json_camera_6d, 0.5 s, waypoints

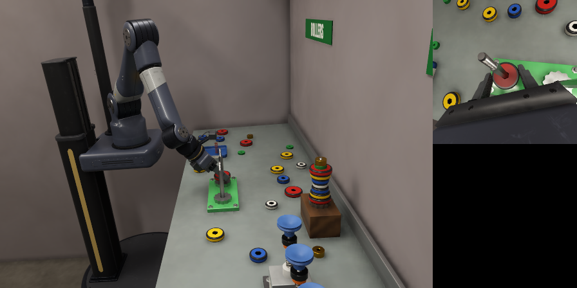R 18 102 1189, 66 57 48, 37 30 -88, 57. Base. Camera 580, -9 -93 -36
{"arm": {"position": [0.018, 0.102, 1.189], "rotation": [0.649, -0.761, 0.010, 0.370, 0.304, -0.878], "gripper": 0.057}, "base": [0.000, 0.000, 0.000]}

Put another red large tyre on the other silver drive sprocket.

{"arm": {"position": [0.020, 0.114, 1.193], "rotation": [0.649, -0.760, 0.011, 0.369, 0.303, -0.878], "gripper": 0.070}, "base": [0.000, 0.000, 0.000]}
